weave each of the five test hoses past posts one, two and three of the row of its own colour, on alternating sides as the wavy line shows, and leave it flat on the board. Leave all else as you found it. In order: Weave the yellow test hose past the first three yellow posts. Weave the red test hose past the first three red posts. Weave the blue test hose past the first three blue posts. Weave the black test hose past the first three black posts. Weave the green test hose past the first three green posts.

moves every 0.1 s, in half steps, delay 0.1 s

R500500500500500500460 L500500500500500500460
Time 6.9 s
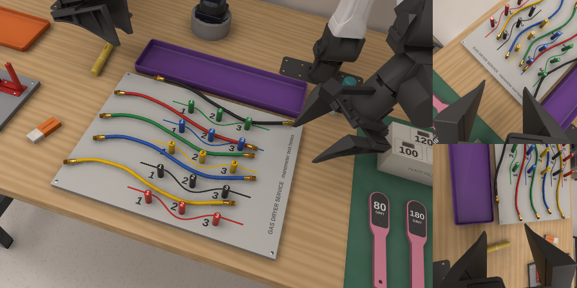C554 R468618396530587461479466408075 L552618337455587481472507596075

R499500496498496502460 L498500498498504498460
R501498492497488505460 L493500497493512497460
R501498482493472507474 L488500492485528496500
R499496468490456512500 L479500485477546494500
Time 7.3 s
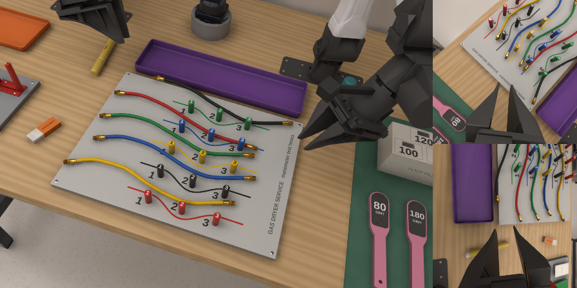C554 R468618395530587462486465408025 L551618337455587481477510597022

R496496452485440517500 L472498480468564491500
R494498440481428519500 L466498477461578488500
R495502434477420520500 L462500478457584487500
R495506434475416520500 L460502480455588487500
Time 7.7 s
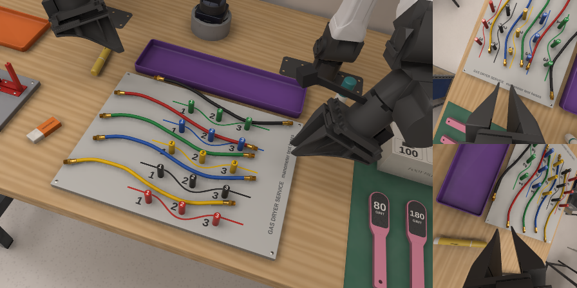C554 R468618385535587467529456415025 L546618333453586482523532592022

R496506438473416519500 L460504482454588490500
R494506440472418517500 L462504482454588490500
R494504440472418515500 L462504482454586490500
R492504441470418515500 L460504480454586490500
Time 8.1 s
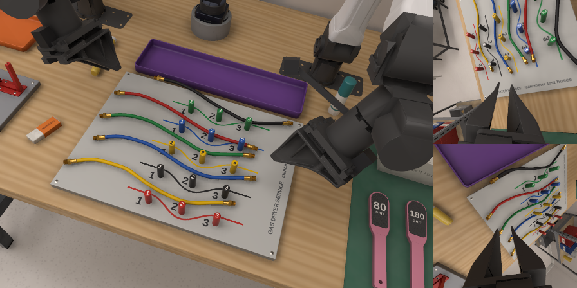C554 R467619373542586472574450456025 L538619330449585484570551549022

R492506441468420514500 L458508479452588492500
R492508439467420512500 L458510479452588492500
R494512438465420508500 L460512478452586492500
R494514438463420506500 L459512476450586492500
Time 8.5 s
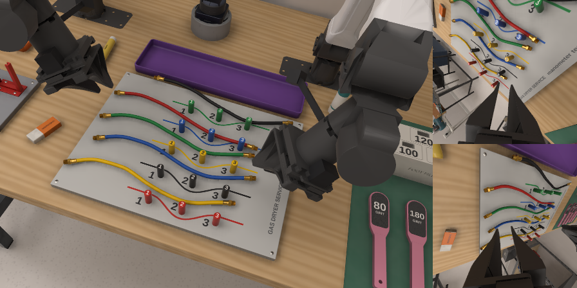C554 R465620361548585478588454514025 L530621325446583487584552483022

R496516440463422506500 L459516476450584494500
R496518438461422507500 L458518477451584496500
R493522436458424505500 L458522477449584497500
R498524440456424503500 L460522478449584497500
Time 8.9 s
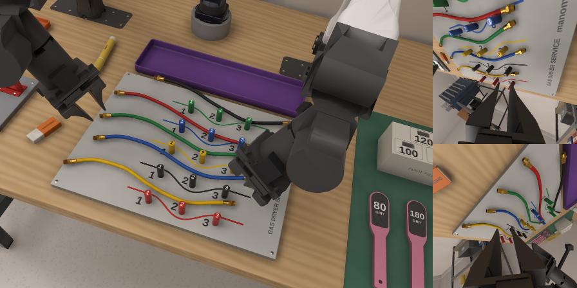C554 R464623348555582483567470568025 L522624321443581491558532425022

R499524443458430501500 L464522480451578498500
R498522452462440500500 L466522481457568499500
R496516462471456499500 L473518484467552499500
R496510474482470499500 L482514491478536500500
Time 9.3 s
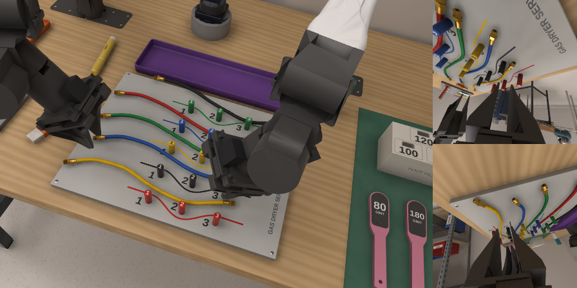C554 R463628338561578486529494596025 L516628317440580494513503401022

R497506484490484500500 L489508496488520500500
hold
R500502500500498498500
R500502500
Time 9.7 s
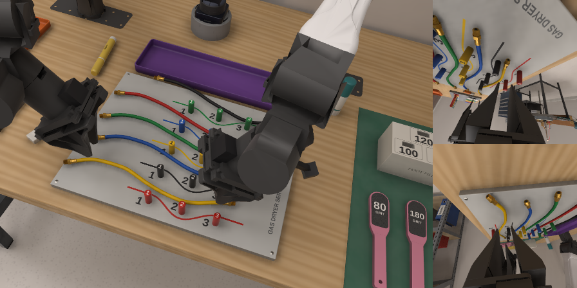C554 R463628335562577487519501598025 L514629316440580495502495400022

hold
R502512500500504500500 L494512503500500502500
R506524499502508502500 L489522506499498504500
R506538501505512503500 L481534509499496506500
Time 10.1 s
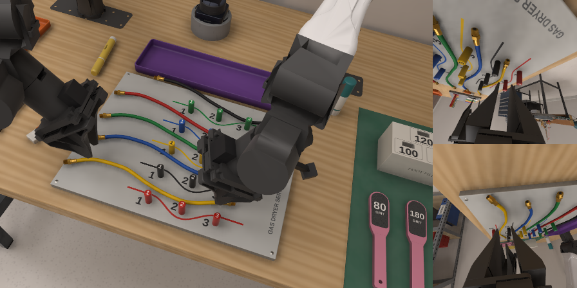C554 R463630335563577487520501598025 L514630316439579494502494400022

R511542502502512502500 L475540510499496506500
R513540504 L477536506
R511528504 L480528503
R508514501 L488520502
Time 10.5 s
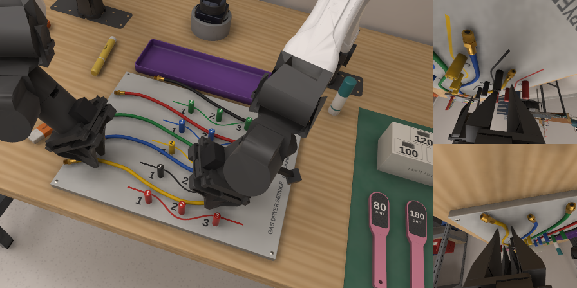C554 R465638336561578485526499596024 L509637317437577492504494400022

hold
L501510504502498500500
hold
R504508499498500502476 L499512504502500500478
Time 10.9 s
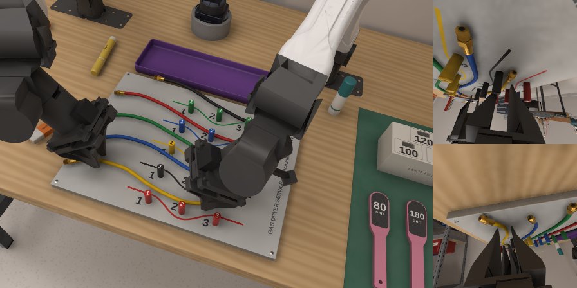C554 R465638336561578484527498596024 L509637317436577491505493400022

hold
R504508501
hold
hold
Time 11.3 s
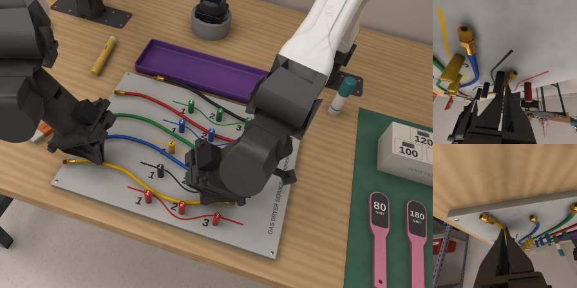C554 R466638335560578483527500596004 L508637317436576492505494400004

hold
R501482506 L502486502
R501452506 L502458502
R507420505 L498426502
R514398500496502499500 L500402502496500499500
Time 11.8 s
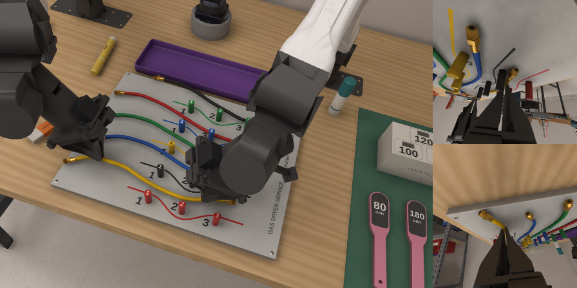C554 R465635336560578485527498596004 L509635318437577494505496400004

R533398505496514499500 L516404513496500499500
R559418514498528500500 L536424530497500496500
R588452528500538502500 L549458550499502492500
R604482537500542502500 L557486559501500492500
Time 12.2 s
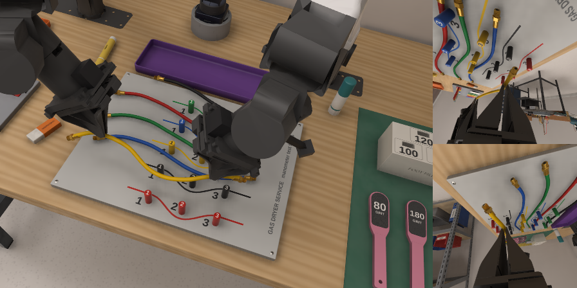C554 R471618337558578478536499593004 L512619321438578493505494400004

R598502542502542502500 L557504563501500492500
R584506541502538500500 L550514558501500492500
R559512539500526500500 L536526545
R537520538498514498500 L521540529
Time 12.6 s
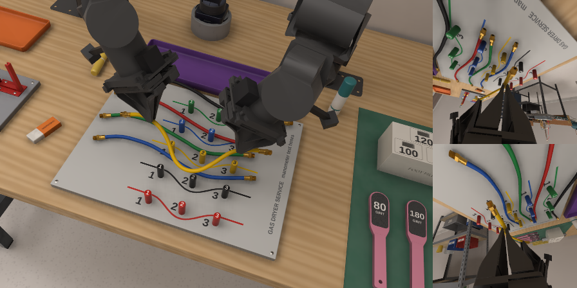C554 R490617345549580465561498580004 L523618332443582493504495400004

R522532535 L517548530
R513542528 L516548536
R507548515498496498500 L511546529
R497550505498492500500 L505542507
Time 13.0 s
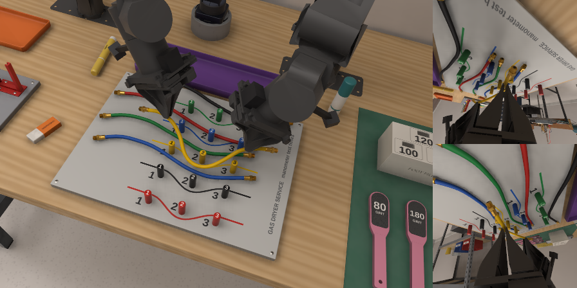C554 R495624352546580462566498575004 L527627339444583493504495400004

R481546497498478502500 L498534486500504502500
R464542494501466504500 L492528477502510502500
R454534492503462504500 L495522481504510499500
R458526493503466504500 L496514490504508501500
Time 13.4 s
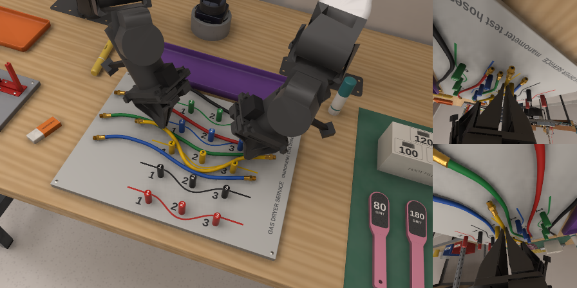C554 R491634353549581468555499583004 L528635338444583495502495400004

R475518496500478502500 L497510496502506502500
R487514496500490500500 L498508498
hold
L498502500
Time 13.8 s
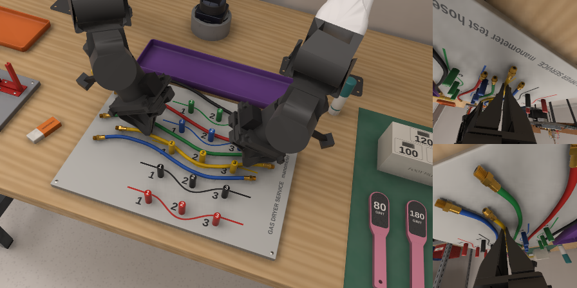C554 R485638352552582477541499591004 L528637337444583498498496400004

L498502500
hold
hold
R498504500500500502514 L498502500500500502512
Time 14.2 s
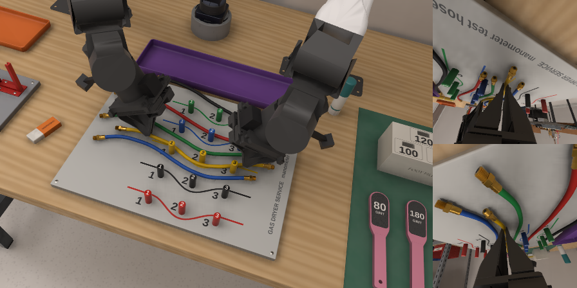C554 R485638352552582478541499591004 L528637337444583498498496400004

hold
hold
hold
R498500500 L500498502
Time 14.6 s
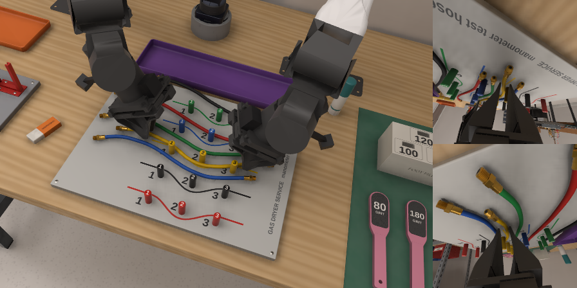C554 R485638352552582477541499591018 L528637337444583498498496400016

R500478498 L500478502
R500456500 L498454502502502500500
R494446511498498498500 L493444505498506502500
R489450530498496498500 L490452514496512503500
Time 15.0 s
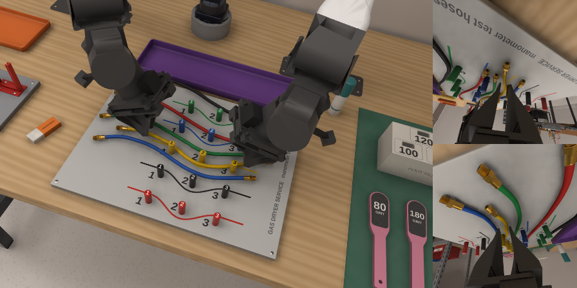C554 R485634352552583478541498591018 L528634337444583499498497400016

R483466556497494496500 L483472531496522503500
R477484577497492496500 L475488545497532505500
R473498590499490496500 L472498551497536505500
R474504586499490496500 L475504553497534505500
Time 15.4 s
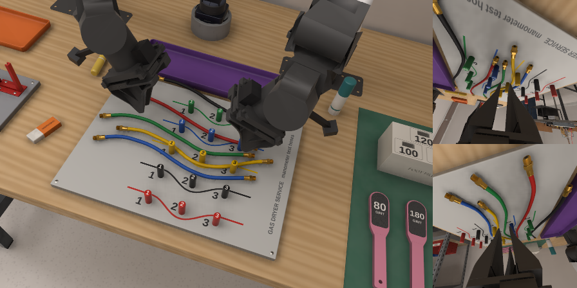C554 R482628362554582479537499593018 L525628342443582505484495401016

R481514566497492496500 L477514544499528504500
R488526549497494496500 L481526534500520502500
R498540525 L485538519500512502500
R504546510 L488544510
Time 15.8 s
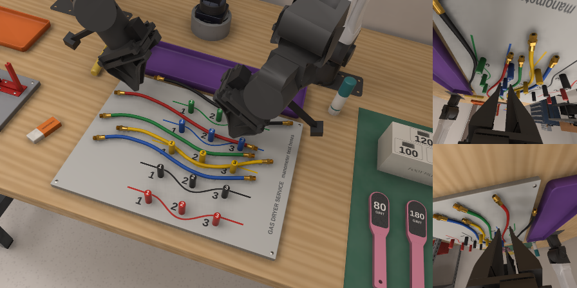C554 R478630376557580481532499595018 L520631351443581515466493406016

R506540499 L493542507500502500500
R506528499 L495532505
R504518499
hold
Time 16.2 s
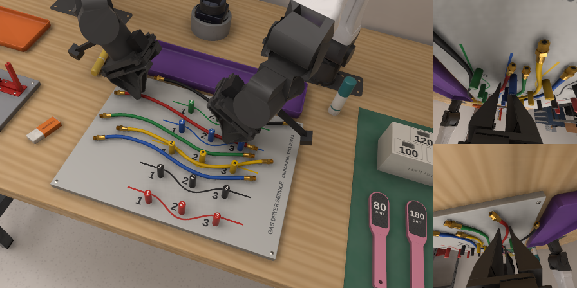C554 R479637376558580481531500595018 L518638352443581516464493407016

L500508502
R501504504
R501504504502500500482 L500508502500500500483
hold
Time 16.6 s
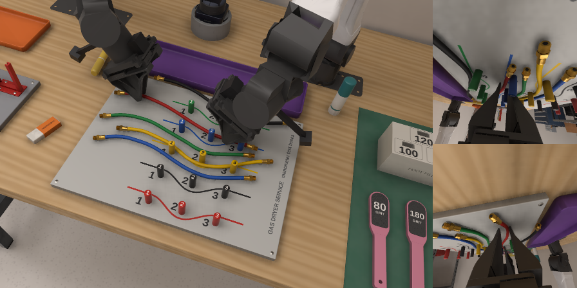C554 R479638376558579481532500595018 L518638352443580516464493407016

hold
hold
R500504502
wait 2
R502478502 L498484498
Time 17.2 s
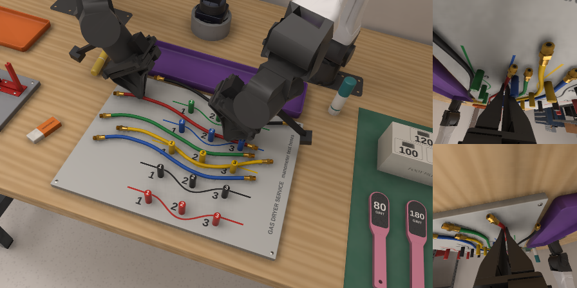C554 R479638376558580481532500595005 L519638353443580516464493407004

R502450500 L498456498
R505420495 L497424496
R509406490 L494406491496500501500
R508412476498504500500 L495414481496496501500
